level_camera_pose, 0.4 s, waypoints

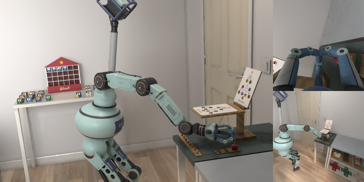R 453 629 1522, 91 4 -42, 4 98 18, 0, tips 0 -5 133, 7 4 133, -6 5 133. Base. Camera 1517, -2 24 97, 100 7 0
R613657630591504458504598518000t500500500i500500500m500500500 B500500500

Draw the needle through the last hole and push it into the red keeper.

R613661630t500504497i493496495m505496496
